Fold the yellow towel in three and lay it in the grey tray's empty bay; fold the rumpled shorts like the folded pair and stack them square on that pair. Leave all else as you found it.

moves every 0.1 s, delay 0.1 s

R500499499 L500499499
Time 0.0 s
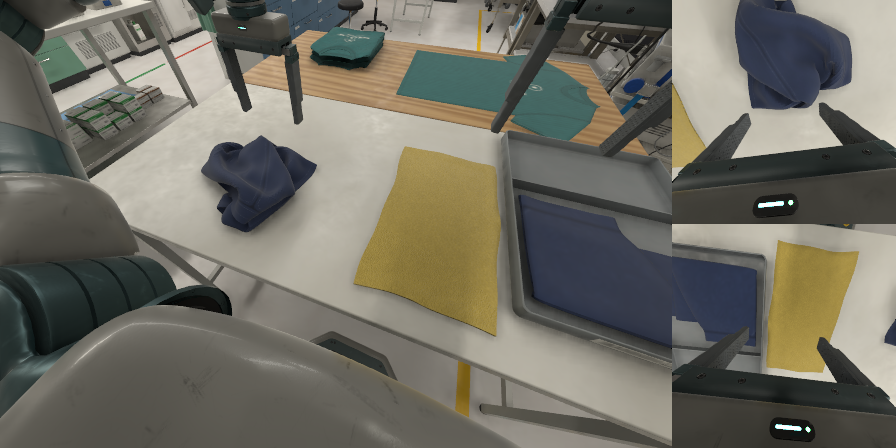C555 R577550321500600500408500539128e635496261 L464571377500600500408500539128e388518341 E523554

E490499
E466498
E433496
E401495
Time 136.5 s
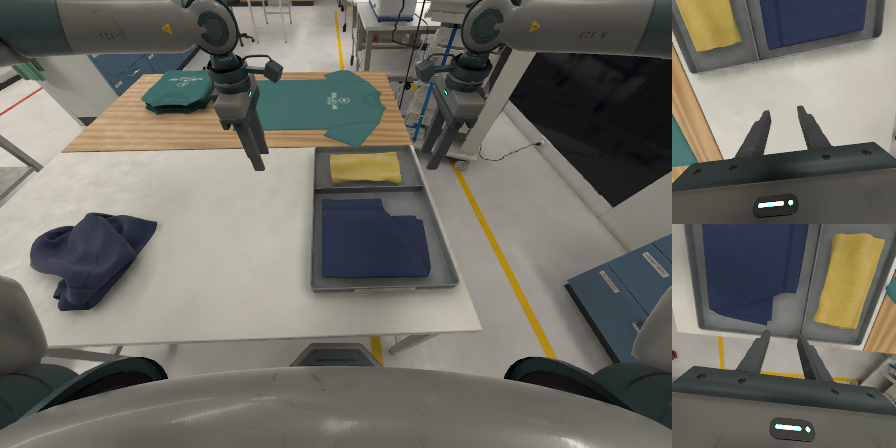C555 R560593362499600502499498600051e630517311 L451593362502600502501502400050e376518314 E500554

R505497485498501499500 L480497487
R503499491 L489498492
hold
hold
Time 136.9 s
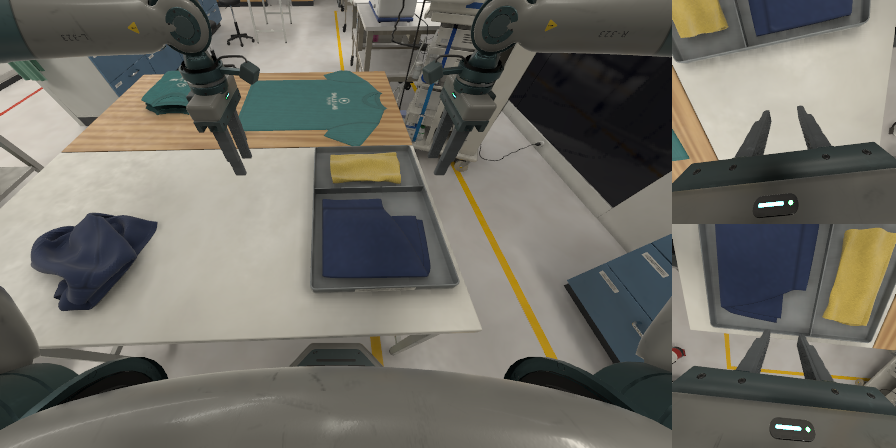C555 R562592358500600500500500600051e631517309 L444592358501600501501501400050e373519311 E500554

hold
hold
B499504500
B497512500
B496521500
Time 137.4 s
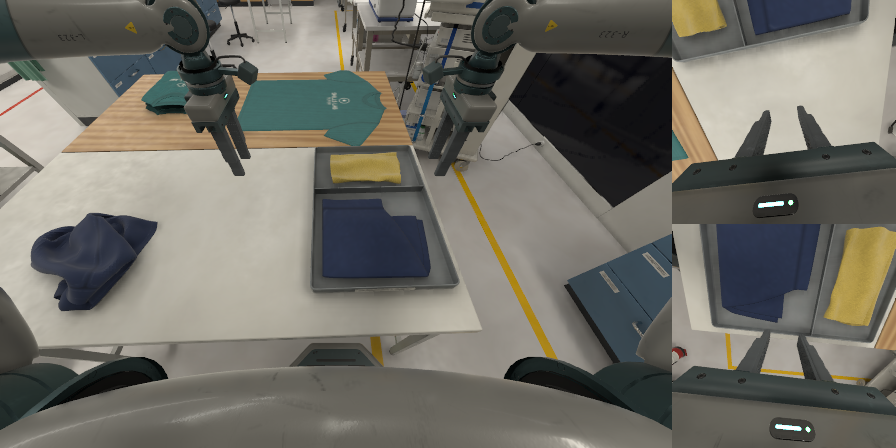C555 R561593358500600500500500600051e629517309 L444592357500600500501500400050e371519310 E500554

B494529500
B492537501
B491545501
B490551500
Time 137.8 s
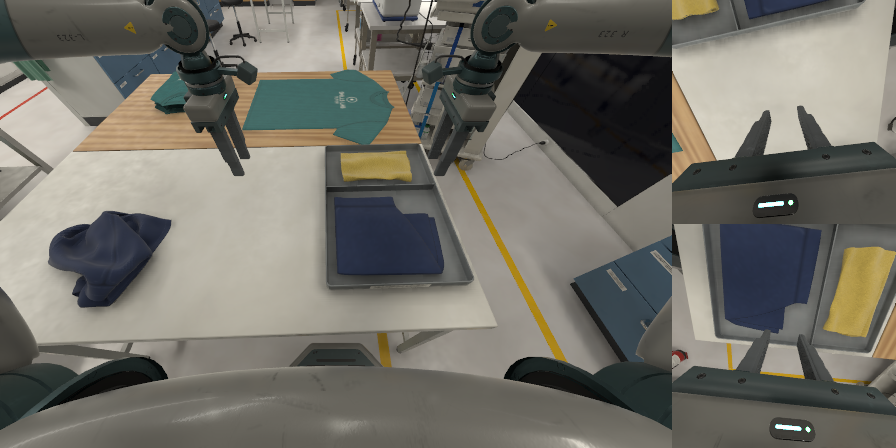C555 R561593358500600500500500600051e630517309 L443592357500600500501500400050e371519310 E500554

B488555500
B487560501
B487564501
B486566500
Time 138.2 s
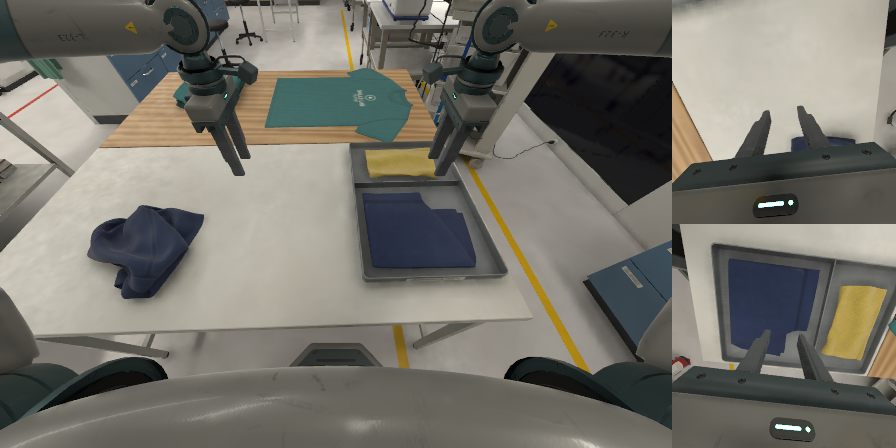C555 R561593358500600500500500600051e627517308 L444592358500600500501500400050e368519310 E500554

B486568501
B486568501
B486567501
B486566501
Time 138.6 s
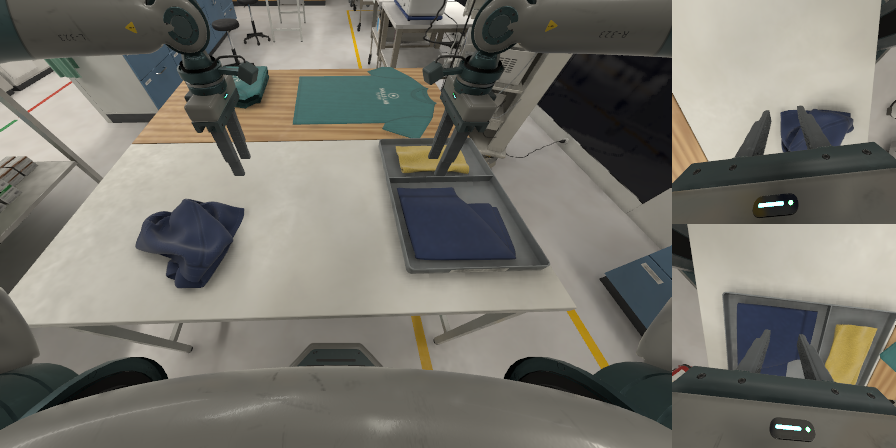C555 R562592358500600500500500600051e631517309 L444592358500600500501500400050e373519311 E500554

B487563500
B487559500
B488554501
B490548501
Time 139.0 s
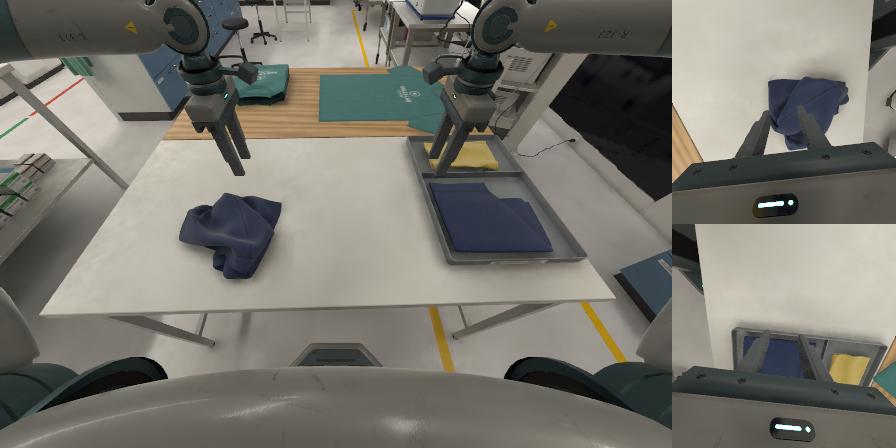C555 R562592358501600500500500600051e629517309 L444592358501600500501500400050e370519310 E500554

B492541500
B493534500
R503500499 B494526500
B496518500
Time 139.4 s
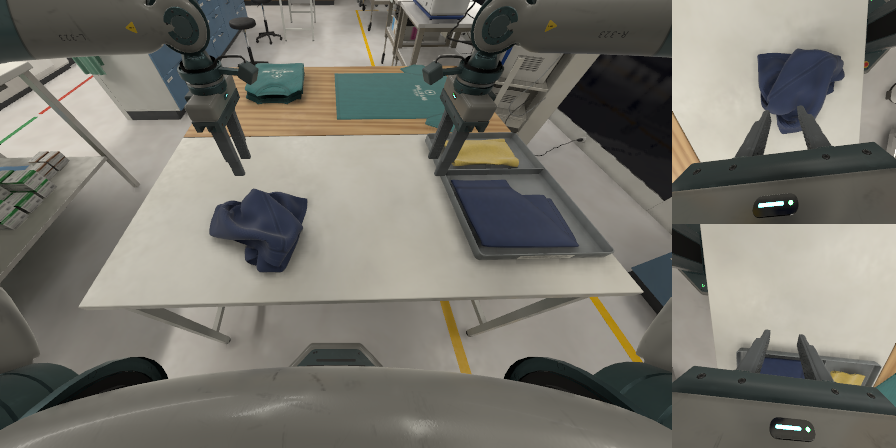C555 R562592358501600500500500600051e632517309 L444593358501600500501500400050e373519311 E500554

B498510500
hold
hold
hold
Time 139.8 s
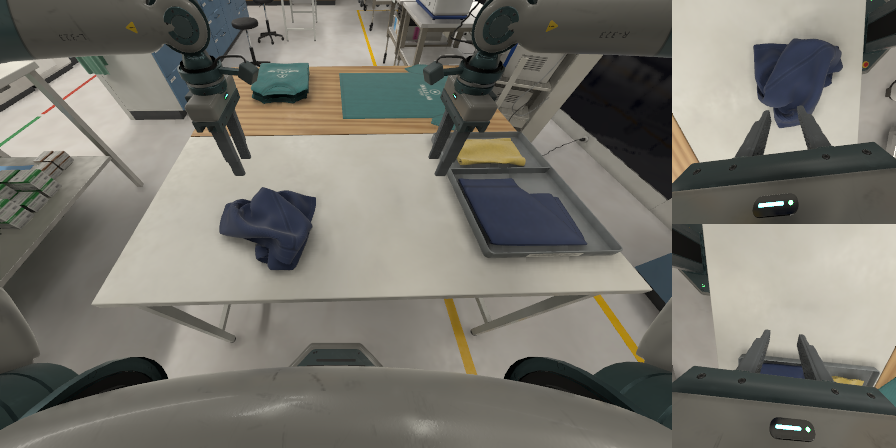C555 R562592358501600500500500600051e632517309 L444592358501600500501500400050e373519311 E500554

hold
hold
hold
hold
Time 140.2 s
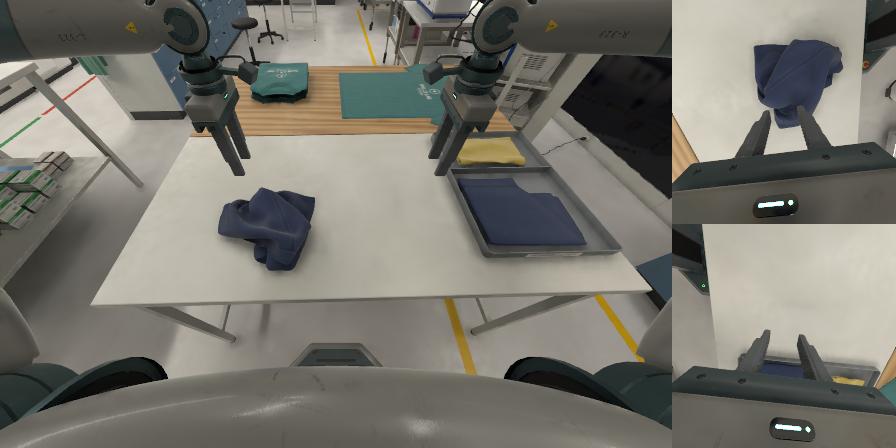C555 R562592358500600500500500600051e631517309 L444592358500600500501500400050e372519311 E500554

hold
L502499497500502500500
L503499493500505500505
L505500488500509500500
